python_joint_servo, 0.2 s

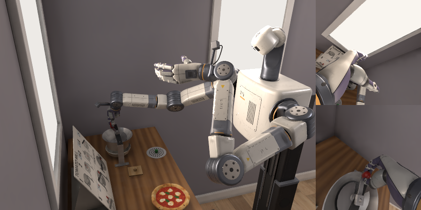R joints 54 33 -23 49 3 -90 78, 657 -549 171, 2 2 -100, 7 -100 -2, 17, tips 15 29 124, 25 60 125, 6 62 125, -10 43 56, -22 42 51. L joints 72 13 -32 128 38 -84 136, 463 -57 670, 20 -98 4, -97 -19 17, 96, tips 15 12 123, 21 -106 124, 4 -106 125, -13 -107 122, -28 -104 102. Torso joints 854. Camera 792 915 965, -25 -87 -42, -96 27 0
right.servo_j([0.940, 0.572, -0.396, 0.855, 0.050, -1.566, 1.354])
right.gripper.move(0.017)
right.move_thumb(0.015, 0.029, 0.124)
right.move_index(0.025, 0.060, 0.125)
right.move_middle(0.006, 0.062, 0.125)
right.move_ring(-0.010, 0.043, 0.056)
right.move_little(-0.022, 0.042, 0.051)
left.servo_j([1.263, 0.229, -0.564, 2.241, 0.656, -1.470, 2.374])
left.gripper.move(0.096)
left.move_thumb(0.015, 0.012, 0.123)
left.move_index(0.021, -0.106, 0.124)
left.move_middle(0.004, -0.106, 0.125)
left.move_ring(-0.013, -0.107, 0.122)
left.move_little(-0.028, -0.104, 0.102)
torso.move(0.854)

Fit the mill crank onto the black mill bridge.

right.servo_j([0.948, 0.561, -0.387, 0.841, 0.023, -1.617, 1.426])
right.gripper.move(0.002)
right.move_thumb(0.018, 0.054, 0.116)
right.move_index(0.022, 0.046, 0.119)
right.move_middle(0.006, 0.053, 0.121)
left.servo_j([1.263, 0.230, -0.563, 2.241, 0.656, -1.470, 2.375])
